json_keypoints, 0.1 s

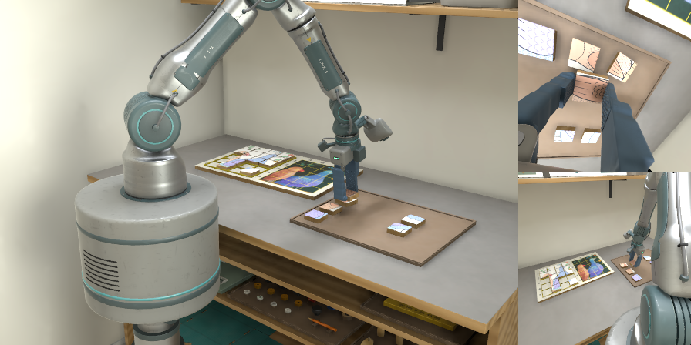R 474 -321 74, 20 -3 -98, 98 -8 20, 46. Base. Camera -933 -968 652, 78 53 -33, 56 -83 0
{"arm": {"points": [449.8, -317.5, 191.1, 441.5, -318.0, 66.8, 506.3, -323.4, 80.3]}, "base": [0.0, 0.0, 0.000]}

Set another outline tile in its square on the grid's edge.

{"arm": {"points": [468.0, -256.2, 191.7, 462.5, -255.6, 68.1, 521.7, -260.2, 80.3]}, "base": [0.2, 0.1, 0.000]}
